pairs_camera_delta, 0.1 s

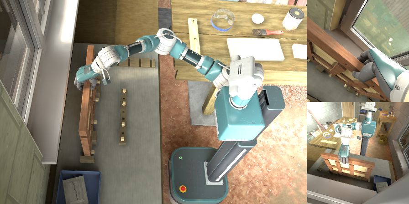R -300 -63 1480, -10 51 86, -98 8 -16, 24, tips 15 25 124, 21 65 126, 4 63 125, -13 61 122, -27 62 110. Base. Camera 1615, 10 -49 -86

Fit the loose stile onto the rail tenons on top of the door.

position x=+0 y=+0 z=+0 rotation rx=+0.0 ry=-0.1 rz=+0.0 grip=-15 thumb thumb_x=+0 thumb_y=+22 thumb_z=-7 index index_x=+0 index_y=-14 index_z=-4 middle middle_x=+0 middle_y=-6 middle_z=-2 ring ring_x=+0 ring_y=-4 ring_z=-2 little little_x=+0 little_y=+0 little_z=+0
